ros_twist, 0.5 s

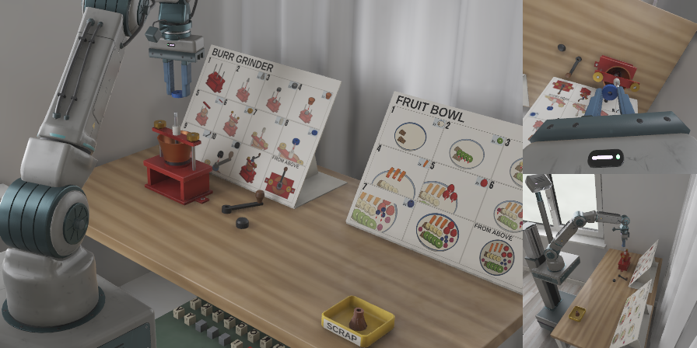R 589 301 256, 0 -1 -100, -39 92 -1, 27. Camera -546 -1069 858, 65 64 -41, 70 -71 1

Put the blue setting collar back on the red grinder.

twist: {linear: {x: 0.012, y: 0.040, z: 0.001}, angular: {x: 0.01, y: 0.00, z: 0.01}}
gripper: {position: 0.017}
